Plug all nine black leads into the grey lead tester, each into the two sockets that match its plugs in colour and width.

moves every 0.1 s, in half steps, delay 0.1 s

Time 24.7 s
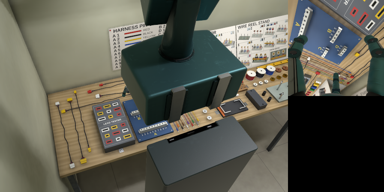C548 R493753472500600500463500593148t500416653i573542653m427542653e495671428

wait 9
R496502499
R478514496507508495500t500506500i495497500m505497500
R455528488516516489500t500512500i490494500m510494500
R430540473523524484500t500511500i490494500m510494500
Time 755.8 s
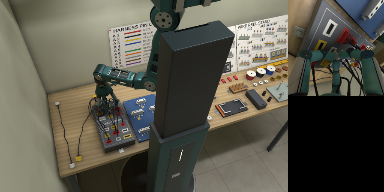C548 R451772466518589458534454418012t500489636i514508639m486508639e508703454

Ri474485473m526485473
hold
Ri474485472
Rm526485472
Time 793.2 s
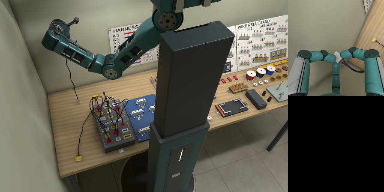C548 R402688510495577564505564423017t500491629i518510636m482510636e464685454

hold
hold
hold
hold
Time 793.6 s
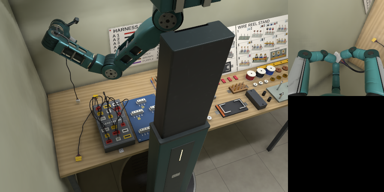C548 R402688510495577564505564423017t500491629i518510636m482510636e464685454

hold
hold
hold
hold
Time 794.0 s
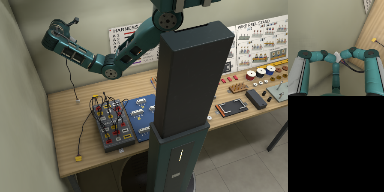C548 R402688510495577564505564423017t500491629i518510636m482510636e464685454

hold
hold
hold
hold
hold
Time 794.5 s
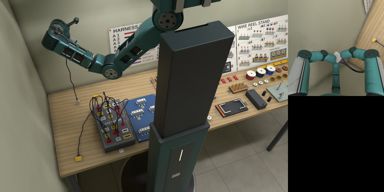C548 R402688510495577564505564423017t500491629i518510636m482510636e464685454

R519494510498502500500
R541488522494506499500
R565484534494508501500
R584482542496510501500
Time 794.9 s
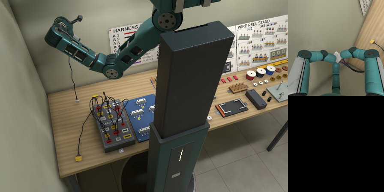C548 R407686512497578562503562422017t500491629i518510636m482510636e465686456

R594486544498516500500
R594490540498518498500
R593500535500520498500
R594510533500524500500
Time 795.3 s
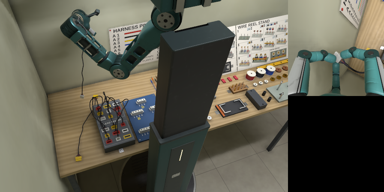C548 R428683521503579561494561421017t500491629i518510636m482510636e472691460

R594522531500528500500
R590530529500528498500
R589542524500528498500
R585550522500528498500
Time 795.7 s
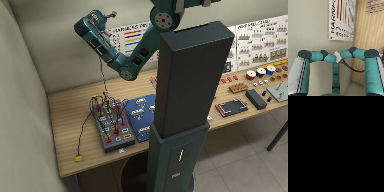C548 R448689528515580559479561423017t500491629i518510636m482510636e482695463

R582556519502528498500
R578560518504528499500
R576564516502526498500
R574566516500524498500
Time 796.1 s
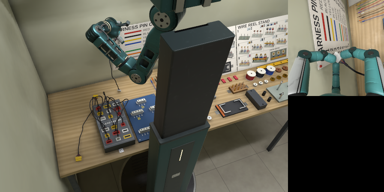C548 R467702532528578555464562430017t500491629i518510636m482510636e494700462

R573568513496522501500
R573570513491522506500
R573570511486526512500
R573568511481528515500
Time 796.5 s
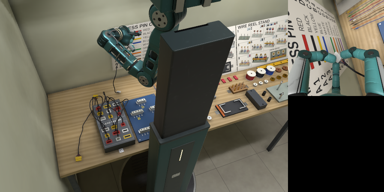C548 R483717534534582546450557435017t500491629i518510636m482510636e504702460

R573568511478528518500
R575570514478528522500
R575570514480530521500
R574568516484532519500
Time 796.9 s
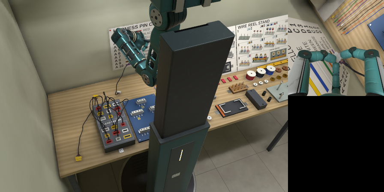C548 R499733536529593525429538440017t500491629i518510636m482510636e509703461

R575566514489530516500
R575566510491530515500
R579564500494528513500
R579556490496526511500
